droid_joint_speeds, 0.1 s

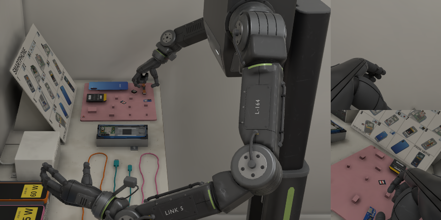R joints -48 44 27 86 104 -37 -51, 245 -505 55, 3 24 -97, 100 -1 2, 24, tips 13 14 91, 13 64 91, 5 36 63, -8 34 56, -18 33 50. L joints 6 49 -31 78 19 47 114, 510 270 250, 30 -94 17, -91 -34 -23, 81, tips 13 10 103, 18 -89 104, 3 -89 105, -11 -90 102, -24 -88 86. Torso joints 878. Base. Camera 450 1328 971, -13 -87 -48, -99 14 3

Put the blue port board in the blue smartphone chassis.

[0.22, -0.08, -0.10, -0.26, 0.01, -0.06, -0.20, 0.70, 0.000, 0.000, 0.000, 0.000, 0.000, 0.000, 0.000, 0.000, 0.000, 0.000, 0.000, 0.000, 0.000, 0.000, 0.000, 0.00, 0.00, 0.00, 0.00, 0.00, 0.00, 0.00, 0.00, 0.000, 0.000, 0.000, 0.000, 0.000, 0.000, 0.000, 0.000, 0.000, 0.000, 0.000, 0.000, 0.000, 0.000, 0.000, 0.000, 0.000, 0.000, 0.00]
